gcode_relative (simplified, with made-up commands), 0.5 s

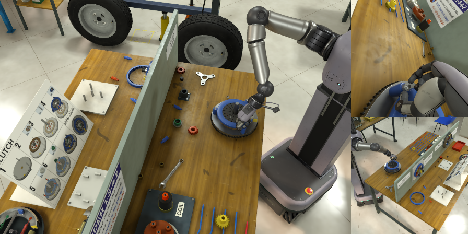R 463 -145 75, 4 0 -100, 100 -1 4, 11, tips 14 22 90, 14 56 91, 5 36 62, -8 34 55. Base. Camera 1230 388 1244, -37 -51 -78, -80 60 0

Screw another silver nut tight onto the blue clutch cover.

G91 G1 X0.1 Y2.1 Z0.0 A0.0 B-0.3 C42.0 S3.7
M100 (thumb) 0.6 4.9 -0.3
M100 (index) 0.2 -5.9 -0.1
